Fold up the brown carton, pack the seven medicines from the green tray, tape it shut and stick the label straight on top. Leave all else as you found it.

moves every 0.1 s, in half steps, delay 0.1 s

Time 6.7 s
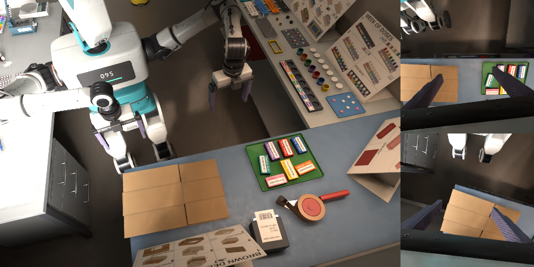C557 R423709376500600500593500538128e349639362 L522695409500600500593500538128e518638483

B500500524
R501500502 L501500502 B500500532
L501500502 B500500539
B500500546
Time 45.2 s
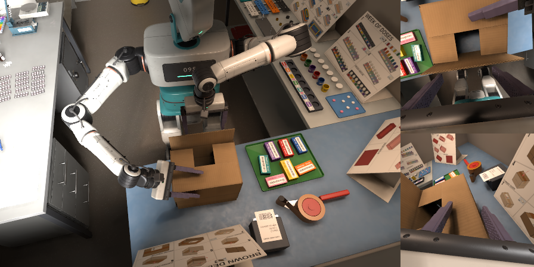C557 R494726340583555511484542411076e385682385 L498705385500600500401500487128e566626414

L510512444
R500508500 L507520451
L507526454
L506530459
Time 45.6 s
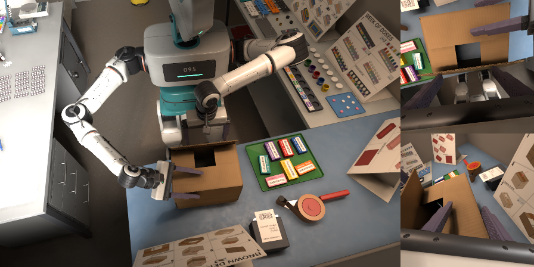C557 R494726339583555511484541410076e385682385 L499708374500600501401500487128e565631409

L506536464
L505540469e491512487
L504544475
L505548482
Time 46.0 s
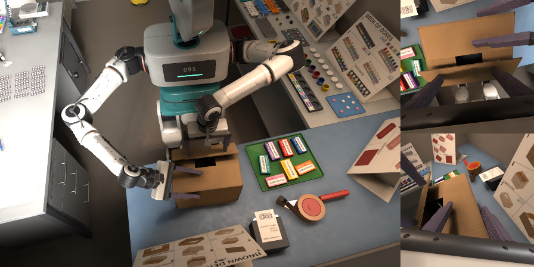C557 R494726339583555511484541410076e385682385 L500715367500600501401500487128e563634406

L504550488
L503540493
L502522496
hold
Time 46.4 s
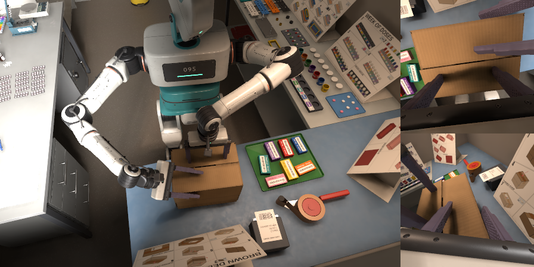C557 R494726339583555511484541410076e385682385 L500723364500600500401500487128e562638403

hold
hold
R500480500 L502472499500500500460
R500450500497498500500 L502438499500500500460
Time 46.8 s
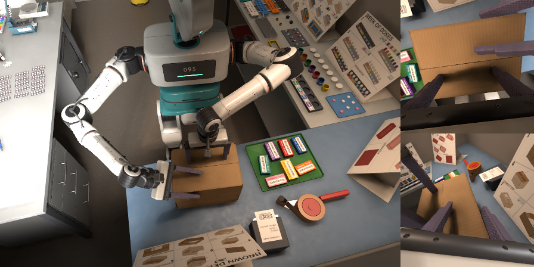C557 R494726340583555511484542410076e385682385 L501724364500600500401500487128e562638403

R497420502488494486500e481476508 L502410499500504500460
R489412508477490475500 L502392499499512498500
R461416521470488465500 L508382501500520500460
R435428536467486460500 L525388504500524500462
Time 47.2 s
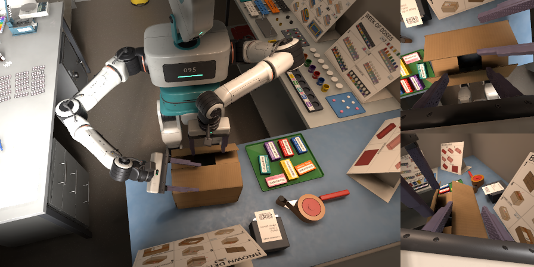C557 R492709341589546510494532405076e380678387 L501703364500600500400500493089e562633407

R424448541467486460500 L567434509500524500500e546482531
R426466540469486463500 L604488512500526500500
R435476536475488468500 L623530511500526500500
R448482530480490475500 L623550511502526499500
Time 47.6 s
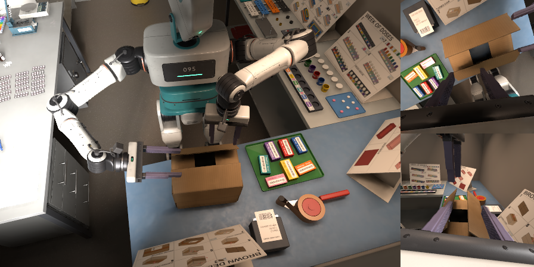C557 R476698350597522510508508401076e365686401 L518692365499600499401499512060e572630413

R468490518490494485500 L619556512502526499500
L619556512500526497500e580544547
R501502502500498500500 L620554511500526497500e573544551
L619554512500524500500e567546553
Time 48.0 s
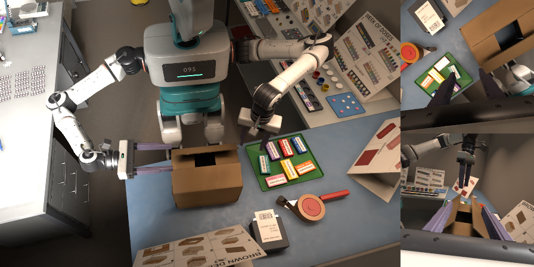C557 R470696353598514512512500401076e360690407 L544704368500600500405500532060e592640422

L619554512500524500500
L619554512502526499500
L619554512500526497500
L619554512499526498500
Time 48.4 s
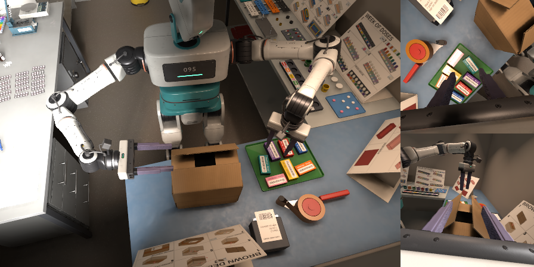C557 R470697353598514512513500401076e360690406 L570716370499600500413499549060e606651434

L619554512499526498500
L619554512502526499500e523534543
L619554512502526499500e517528537
L617552510499526498500e514528530
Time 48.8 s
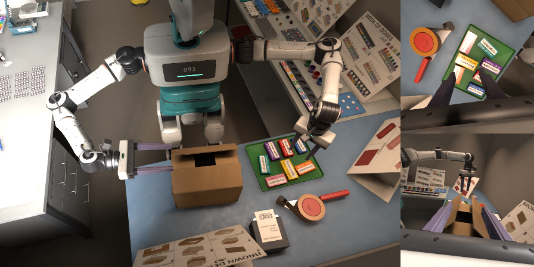C557 R470697353598514512513500401076e361690406 L596728372499600500424499565060e614661444

L619554512499526498500e511528522
L619554512499526498500e506520513
L619554512499528498500
L617552510499528498500
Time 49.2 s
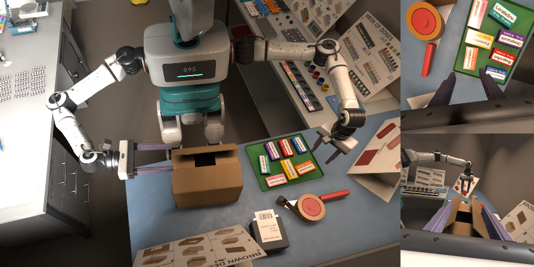C557 R470697353598514512513500401076e360690406 L622740375499600500438499579060e616666449

L612552509499524498500
L602546506499522498500
L587538505499520498500
L567530501499516498500
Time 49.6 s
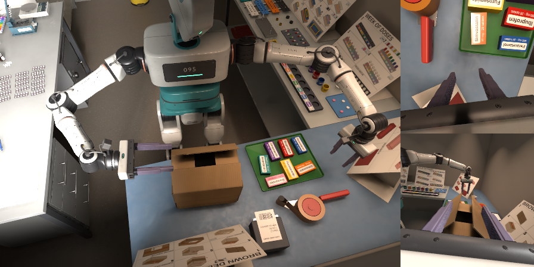C557 R470697353598514512513500401076e360690406 L646751377499600500453499588060e615670445

L536516499
L510504497500504497500
hold
L499500498499500498500
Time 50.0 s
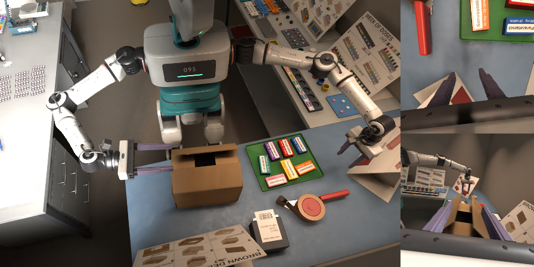C557 R470697353598514512513500401076e360690406 L653754377500600500459500591060e614673440

hold
hold
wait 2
L502500499
hold
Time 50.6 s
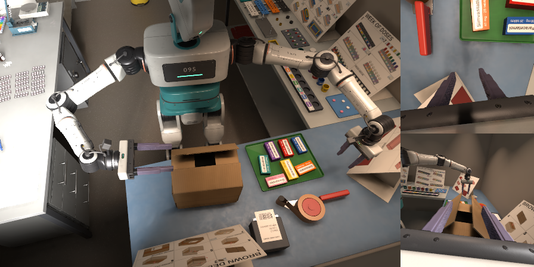C557 R470697353598514513513500401076e361690406 L653754377500600500459500591060e614673440

hold
hold
B501500495
B502500481
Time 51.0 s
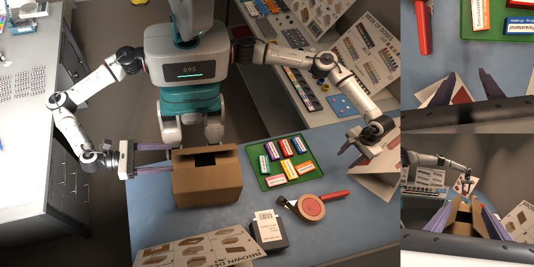C557 R470697353598514512513500401076e361690406 L653754377500600500459500591060e614673440

R499500498 L498500497 B504500463
L497498495 B506500450
R496500498 B507500445
B507499449
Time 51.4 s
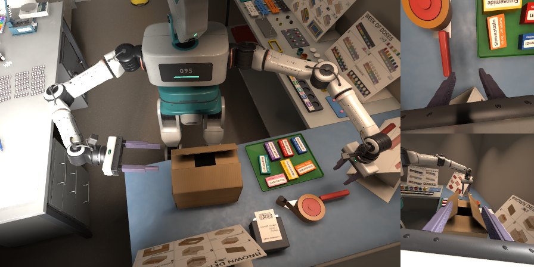C557 R456697353599514501501500400076e355690417 L640754355500600500470500595060e610673425

B505499461
R501500502 B502500480
R504500502
L505502504
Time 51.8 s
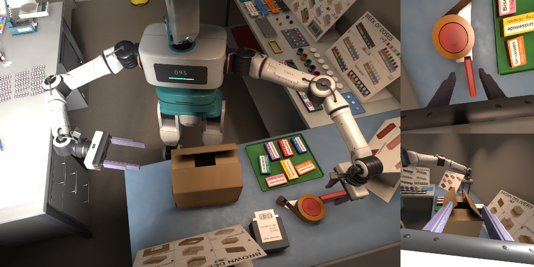C557 R444697354599514491491500400076e349690430 L628754338500600500479500598060e603673408

hold
hold
hold
hold
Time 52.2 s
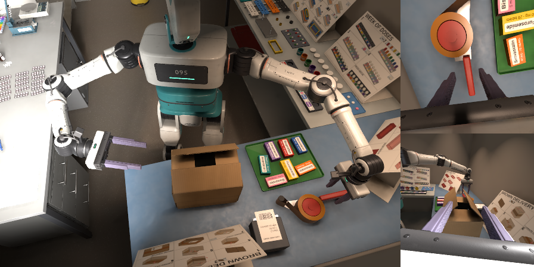C557 R445697354599514491491500400076e349690429 L629754339500600500479500598060e604673409

L502518503
L505538504500498500500
L505554504
L502562503
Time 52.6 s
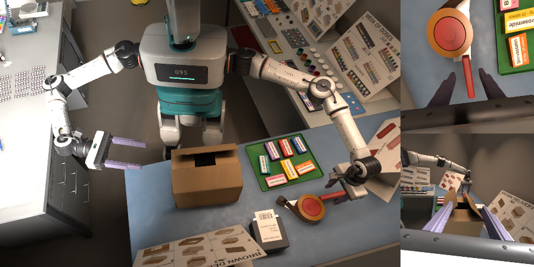C557 R445697354599514491491500400076e349690429 L630759339500600500478500598060e604674408

L501558502
L500548500
L500528500
hold
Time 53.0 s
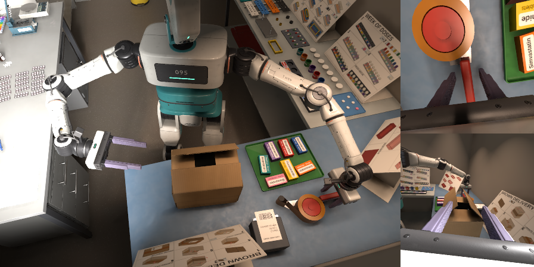C557 R445697354599514491491500400076e349690429 L630771340500600500478500598060e602680406

hold
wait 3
L503500500
hold
hold
